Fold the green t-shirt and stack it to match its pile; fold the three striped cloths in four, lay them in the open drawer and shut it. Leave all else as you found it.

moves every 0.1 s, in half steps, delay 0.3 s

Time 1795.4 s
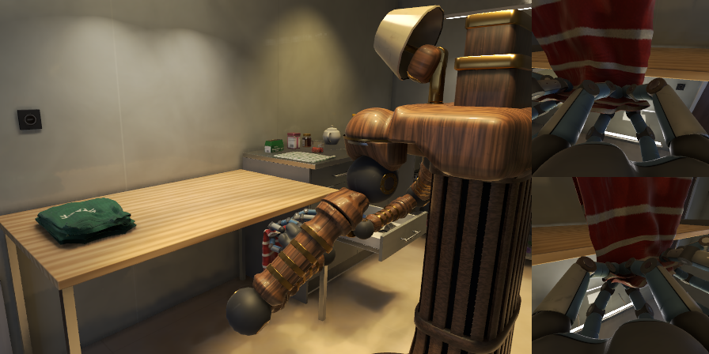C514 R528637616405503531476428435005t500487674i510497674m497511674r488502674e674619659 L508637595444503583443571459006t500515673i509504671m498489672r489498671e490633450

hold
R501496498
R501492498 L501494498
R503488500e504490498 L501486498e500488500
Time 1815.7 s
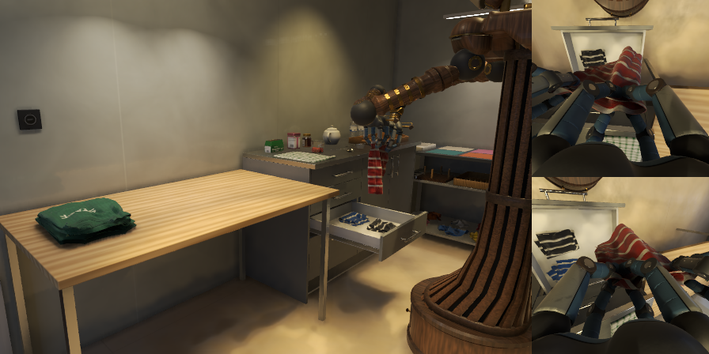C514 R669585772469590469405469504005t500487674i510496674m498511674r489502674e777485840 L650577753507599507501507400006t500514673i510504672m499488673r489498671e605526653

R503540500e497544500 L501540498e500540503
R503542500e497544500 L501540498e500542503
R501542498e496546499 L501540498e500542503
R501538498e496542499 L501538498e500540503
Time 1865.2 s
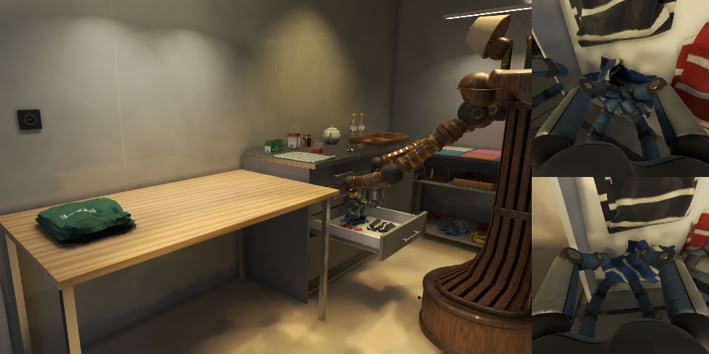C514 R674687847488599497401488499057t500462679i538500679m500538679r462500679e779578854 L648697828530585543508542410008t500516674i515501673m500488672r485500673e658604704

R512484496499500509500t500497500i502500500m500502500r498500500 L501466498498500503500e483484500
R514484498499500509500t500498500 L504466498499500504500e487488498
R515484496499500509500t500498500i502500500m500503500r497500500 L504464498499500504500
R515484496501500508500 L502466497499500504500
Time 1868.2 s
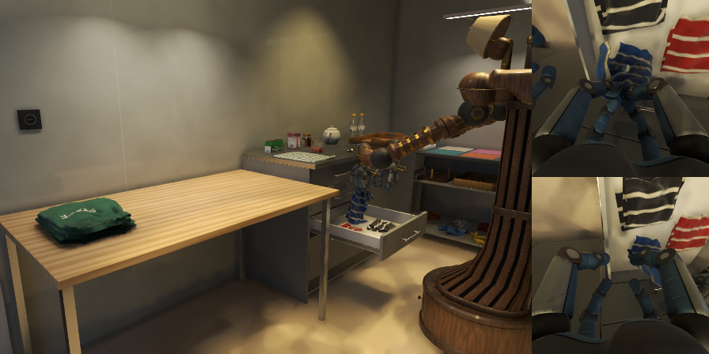C514 R694656850476597502403476498056t500462678i536500677m500538677r463500677e811566867 L654655832505596529502529404008t500516674i515501673m500488672r485500673e644585706

R523464495499498494500t500499501i504500501m500502501 L507458497497500505500e491474516
R523464495500500493500i502500501 L507460497497500505500e494478513
R522464496t500501500 L507460497497498505500e494478515
R522462496501500496500 L508460496497498505500e494476515
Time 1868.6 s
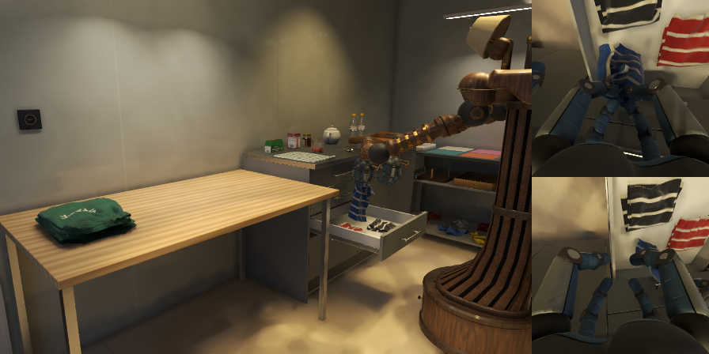C514 R699647850479598502402479499058t500461679i537500678m500538678r463500678e814559870 L655647832500597525501525403008t500516674i515501673m500488672r485500673e642579710

R524462497501500496500 L510460497497500505500
R523464495499500494500t500501500i499500500m500499500r501500500 L508460499497500505500
R523466495499500494500t500503499i496500499m500497499r504500499 L508460499497500505500
R522464496501500496500t500501500i499500500m500499500r501500500 L507458497497500505500
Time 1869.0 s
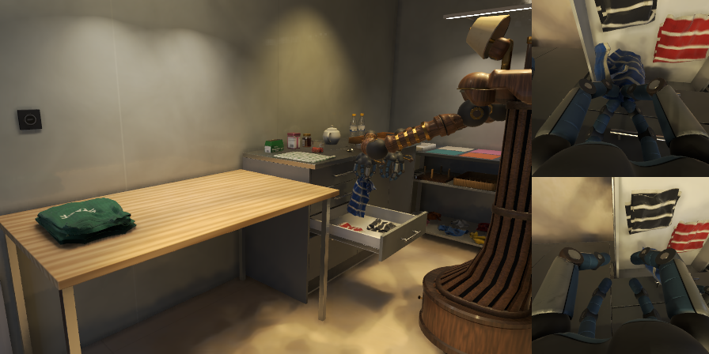C514 R705639850482598503402482499057t500462679i538500679m500539678r462500679e817554871 L657638832496597523501523403008t500516674i515501673m500488672r485500673e640574712

R522462496501500496500t500502499i496500499m500498499r503500499 L508460496497498505500
R521466495499500494500t500505498i492500497m500493498r507500497e504474505 L507462497497498505500
R514480498t500500501i501500501m500500501r499500501 L504476498
R504492498i503500501
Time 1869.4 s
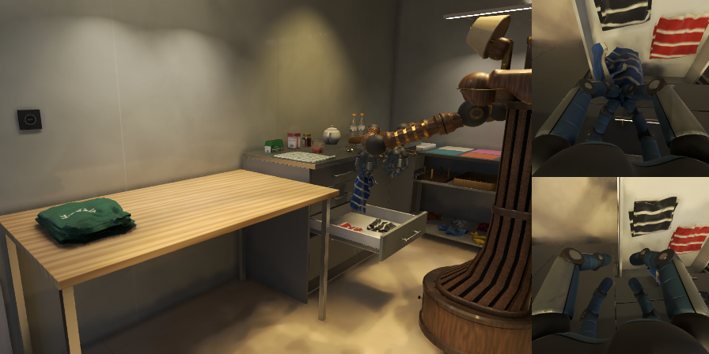C514 R710632849486599503401486499054t500463678i536500679m500537678r464500678e820549873 L658629832492598521500521402008t500516674i515501673m500488672r485500673e639569715

hold
Rt500499500
hold
hold
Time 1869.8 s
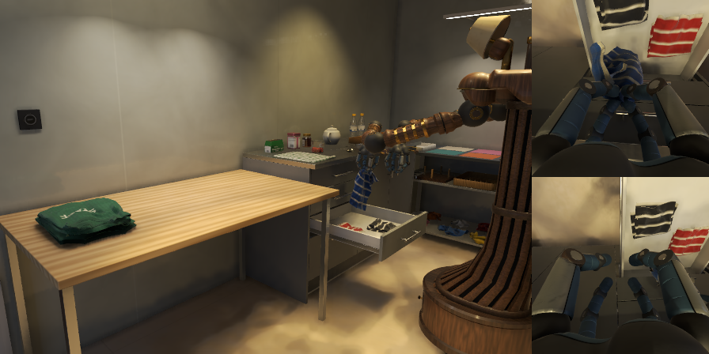C514 R712628849488599502401488499052t500464679i535500679m500536679r464500679e821545873 L659625831490598519501519402008t500516674i515501673m500488672r485500673e639566717

hold
R501498496
hold
hold
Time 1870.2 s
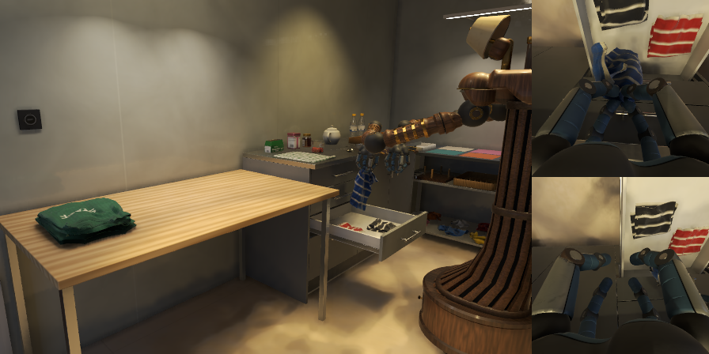C514 R712628849488599502401488499054t500463679i537500679m500537679r463500679e821545873 L659625831490598519501519402008t500516674i515501673m500488672r485500673e639566717

hold
hold
R500494497 L501494498e499490502
R500486497e496488499 L501484498e499482502
R501476498e496480499 L500474497e502476501
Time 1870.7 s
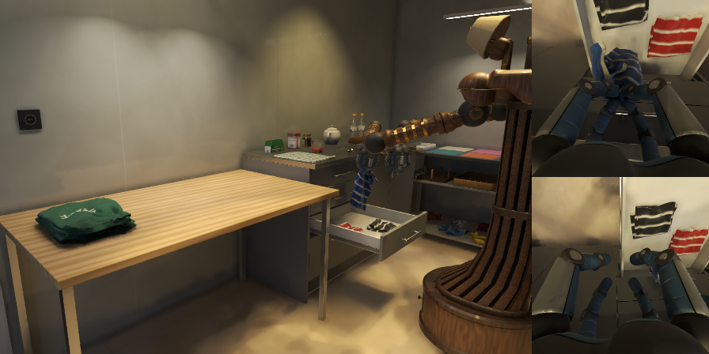C514 R712628849488599502401488499054t500463679i537500679m500537679r463500679e821545873 L659625831490598519501519402008t500516674i515501673m500488672r485500673e639566717

R501466498e496472499 L501468496e502470501
R500458497e496464499 L501460496e500464503
R500452497e496460499 L501452498e500460503
R501448498e497458500 L501448498e499456504
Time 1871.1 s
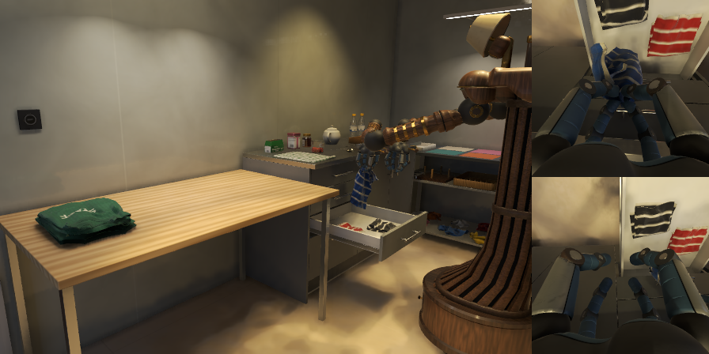C514 R712625849488599502401488499054t500463679i537500679m500537679r463500679e821542873 L659622832490598519501519402008t500516674i515501673m500488672r485500673e639563717

R501458498e496462499 L500456497e500462503
R500460497e496464499 L500460497e502464501
R500458497e496462499 L500458497e502460504
R501458498e496462499 L501456498e502458504
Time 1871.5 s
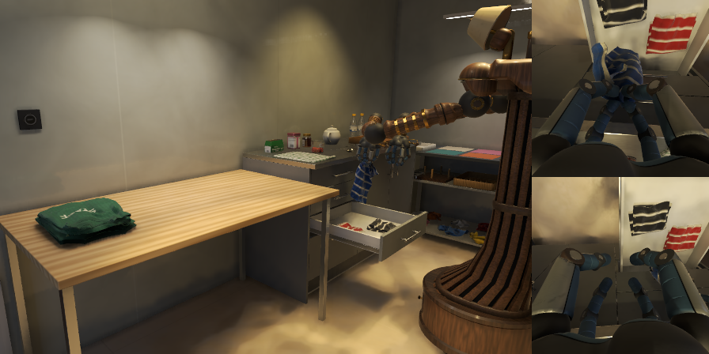C514 R712615849488599502401488499054t500463679i537500679m500537679r463500679e821533873 L659612831490598519501519402008t500516674i515501673m500488672r485500673e638553717

R501458498e496462499 L501456498e502460504
R500460497e496462499 L500460497e502462501
R500458497e496462499 L500460497e502460501
R500456497e496460499 L500456497e500458503
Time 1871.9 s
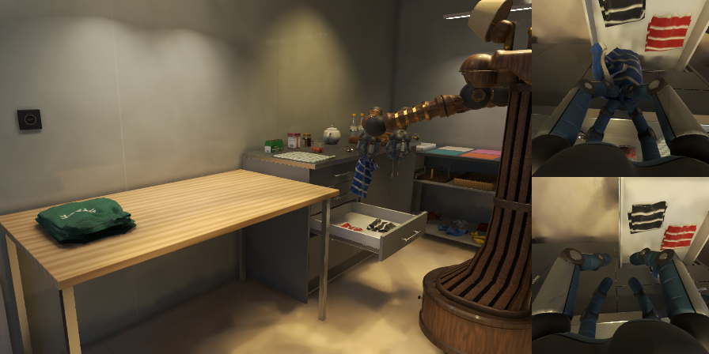C514 R712607849488599502401488499054t500463679i537500679m500537679r463500679e821524873 L659604831490598519501519402008t500516674i515501673m500488672r485500673e638545717

R502458497e496462499 L501458498e500460503
R502458497e496464499 L502458497e502462504
R500456497e496462499 L502456497e502460504
R500456497e494460501 L500456497e500460503
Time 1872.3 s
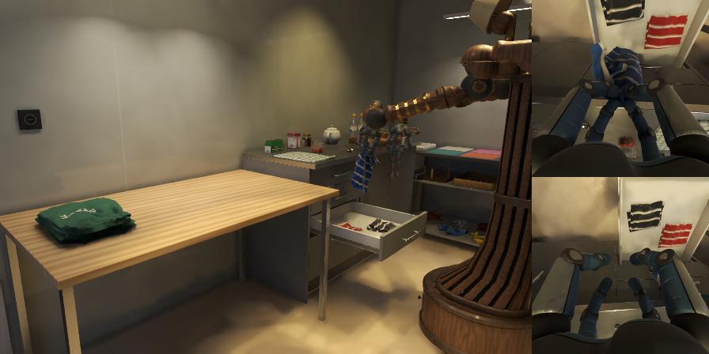C514 R712597849488599502401488499054t500463679i537500679m500537679r463500679e821514873 L659594831490598519501519402008t500516674i515501673m500488672r485500673e638535717

R500464497e496466499 L500464497e500466503
R500468497e496470499 L500466497e503468502
R501462498e496464499 L500460497e503462502
R501454498e496458499 L501454498e500456503
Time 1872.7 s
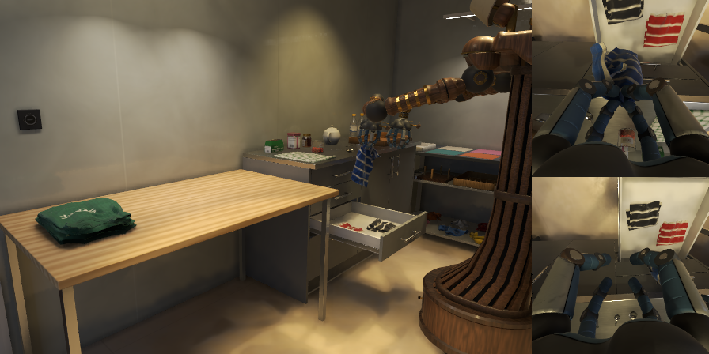C514 R712587849488599502401488499054t500463679i537500679m500537679r463500679e821505873 L659585831490598519501519402008t500516674i515501673m500488672r485500673e638526717

R501456496e496462499 L502458497e500460503
R501460496e496464499 L501460496e502464504
R500460497e496464499 L500460497e502462504
R500460497e496462499 L500460497e502460504
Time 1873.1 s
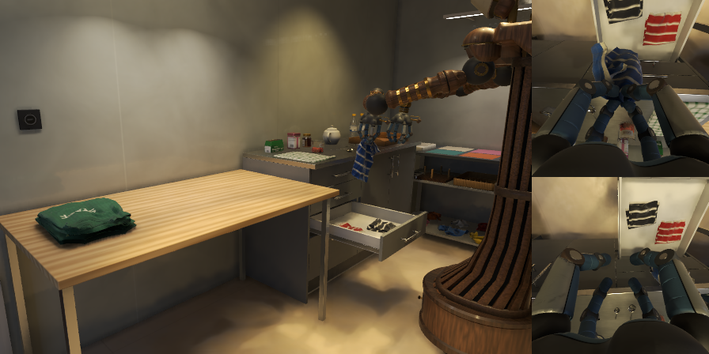C514 R712579849488599502401488499054t500463679i537500679m500537679r463500679e821497873 L659576832490598519501519402008t500516674i515501673m500488672r485500673e638518717

R500466497e494464498 L500466497e503462502
R501474498e494472498 L500474497e503470502
R501482498e496484499 L502484497e502482504
R501492496 L502492497
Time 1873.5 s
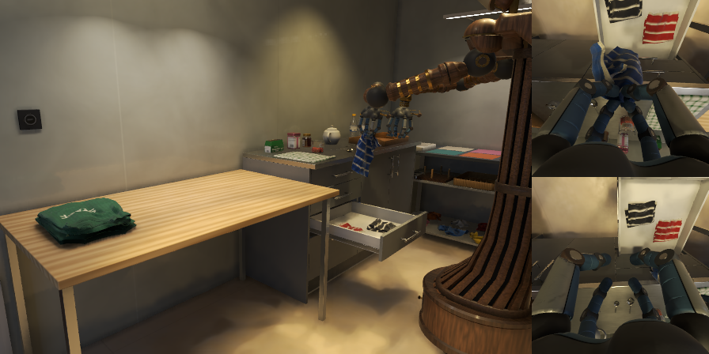C514 R712570849488599502401488499054t500463679i537500679m500537679r463500679e821488873 L659568831490598519501519402008t500516674i515501673m500488672r485500673e639509717

hold
hold
hold
hold
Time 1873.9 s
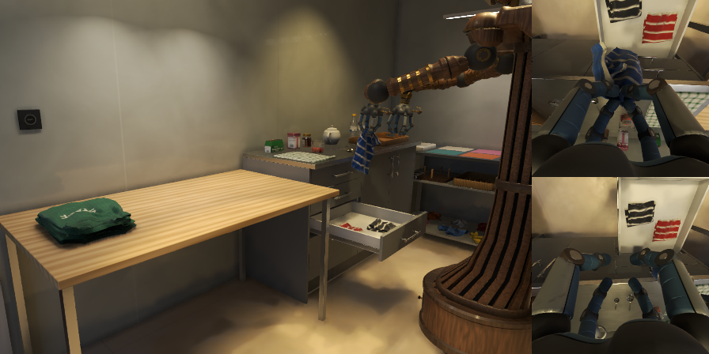C514 R712567849488599502401488499054t500463679i537500679m500537679r463500679e821484873 L659564831490598519501519402008t500516674i515501673m500488672r485500673e639504717

hold
R510498490 L511498481498500499500
R516500482500500497500 L521500463497500498500
R519500477 L526500457494500498500
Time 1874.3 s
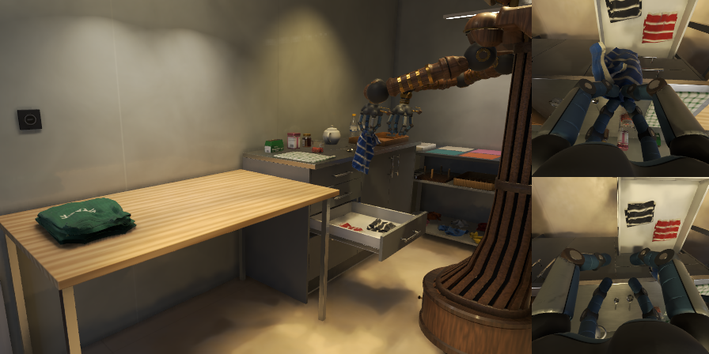C514 R712567849488599502401488499054t500463679i537500679m500537679r463500679e821484873 L659564831490598519501519402008t500516674i515501673m500488672r485500673e639504717

R519500477501498496500 L526498457494500498500
R521500478 L526500457495500497500
R519500479498500496500 L526500460495502497500e496502488
R519500479498500496500 L526500460492500497500
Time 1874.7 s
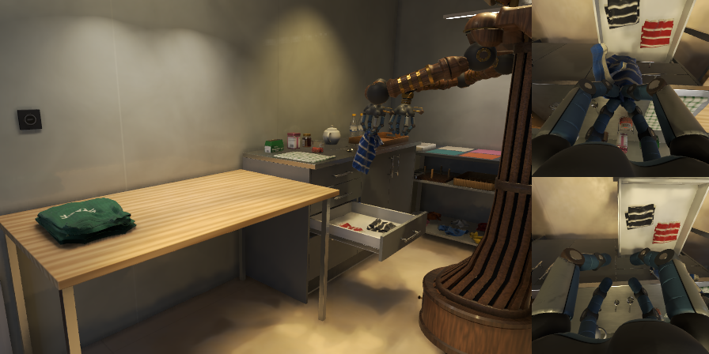C514 R715567846489599502401489499054t500463679i537500679m500537679r463500679e823484873 L663564826491598517501517401008t500516674i515501673m500488672r485500673e638506714

R519500479501500496500 L523498460492500497500
R521500478501500496500 L525500459493500495500
R519500477498500496500e497496500 L525500459495500497500
R518500478498500496500 L525500459494500498500
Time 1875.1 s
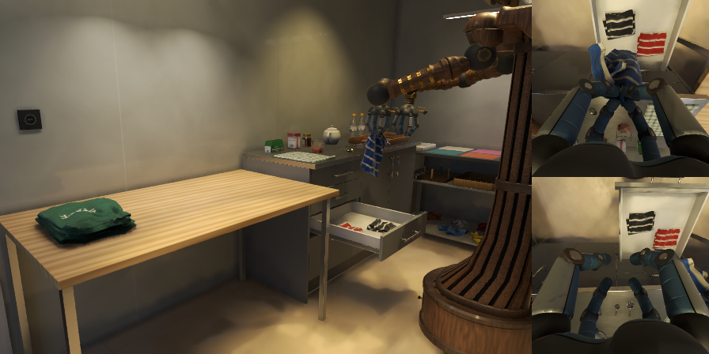C514 R720568842492600501400492498054t500463679i537500679m500537679r463500679e824484873 L668565817493599513501513401008t500516674i515501673m500488672r485500673e637507710

R518500478501500496500 L527500458492500497500
R519502479501500496500 L526500460493500495500e498504489
R519502479498500496500 L523500460495500497500
R521500478498500496500 L525500459494500498500
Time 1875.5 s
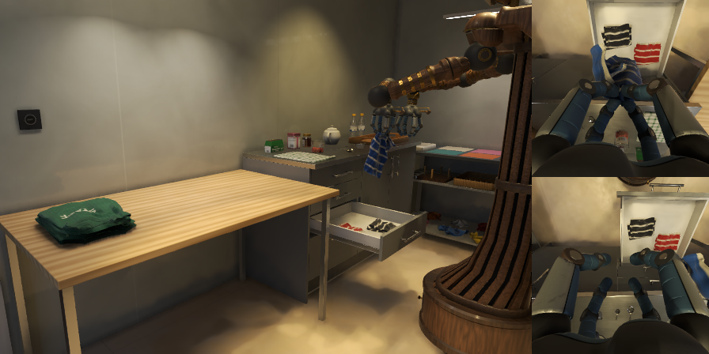C514 R724568837494600501400494498054t500463679i537500679m500537679r463500679e825483873 L674565808495599509501509400008t500516674i515501673m500488672r485500673e637510706

R521500478 L527500458492500497500e491486491
R519500479501500496500 L526500460493500495500e483466493
R517500480 L524498463495500497500m500529477e489478492
R509500487500500497500 L513498475
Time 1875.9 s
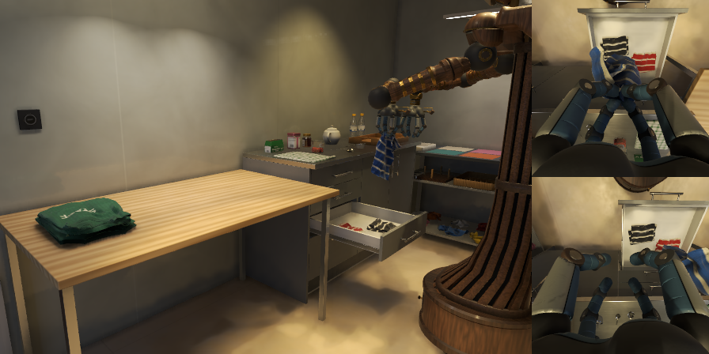C514 R728569834497600500400497498054t500463679i537500679m500537679r463500679e825484873 L679565800497600505501505400008t500516674i515501673m500488672r485500673e637511703

hold
L501500498498502499500
hold
hold
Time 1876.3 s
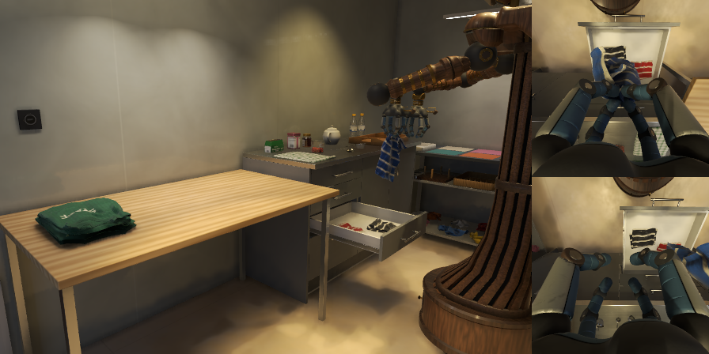C514 R732569830500600501400500498054t500463679i537500679m500537679r463500679e826484873 L684566792499600501501501400008t500516674i515501673m500488672r485500673e634507701

hold
hold
hold
hold
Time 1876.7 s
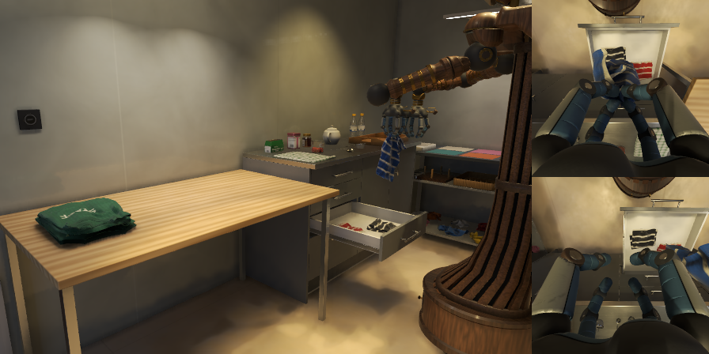C514 R732569830500600500400500498054t500463679i537500679m500537679r463500679e826484873 L685566792500600501501501400008t500516674i515501673m500488672r485500673e634507701

hold
hold
hold
hold
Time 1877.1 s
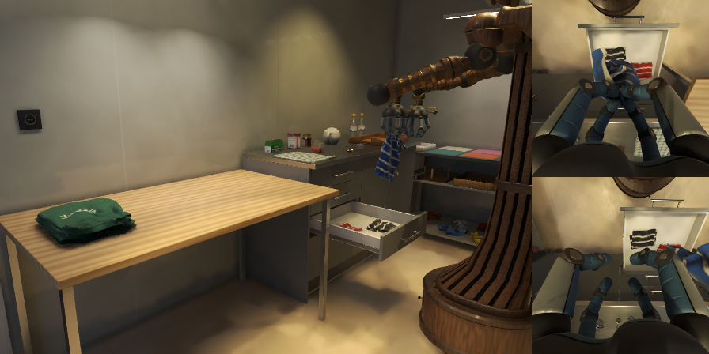C514 R732569830500600500400500498054t500463679i537500679m500537679r463500679e826484873 L685566792500600501501501400008t500516674i515501673m500488672r485500673e634507701

hold
hold
hold
hold
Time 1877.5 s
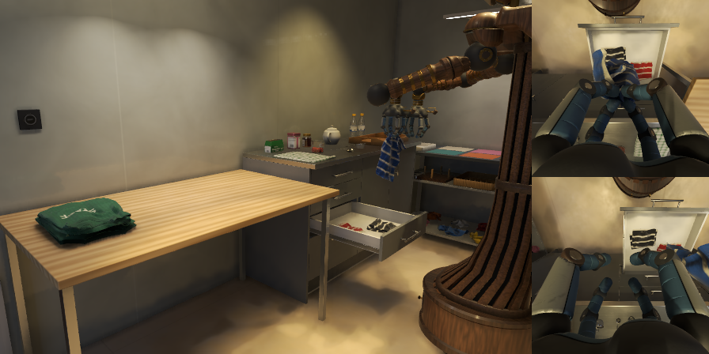C514 R732569830500600500400500498054t500463679i537500679m500537679r463500679e826484873 L685566792500600501501501400008t500516674i515501673m500488672r485500673e634507701

hold
hold
hold
hold
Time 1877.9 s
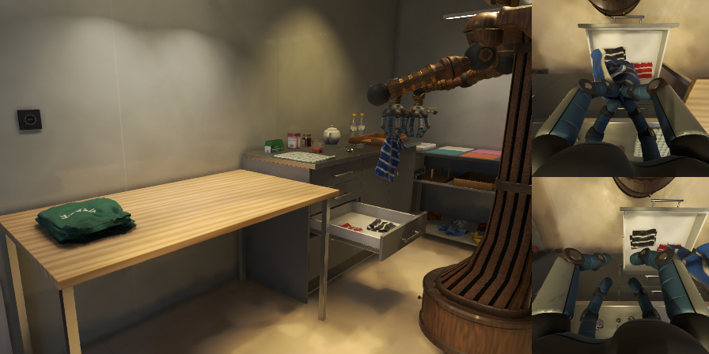C514 R732569830500600500400500498054t500463679i537500679m500537679r463500679e826484873 L685566792500600501501501400008t500516674i515501673m500488672r485500673e634507701

hold
hold
hold
hold
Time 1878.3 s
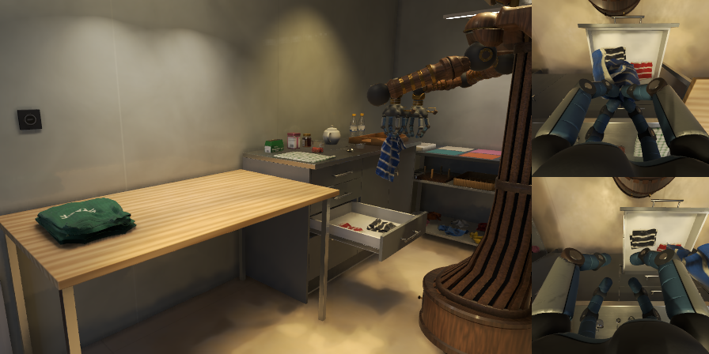C514 R732569830500600500400500498054t500463679i537500679m500537679r463500679e826484873 L685566792500600501501501400008t500516674i515501673m500488672r485500673e634507701

hold
hold
hold
hold
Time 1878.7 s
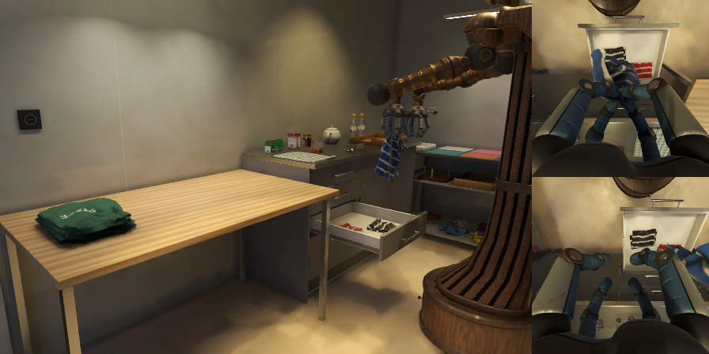C514 R732569830500600500400500498054t500463679i537500679m500537679r463500679e826484873 L685566792500600501501501400008t500516674i515501673m500488672r485500673e634507701

hold
hold
hold
hold
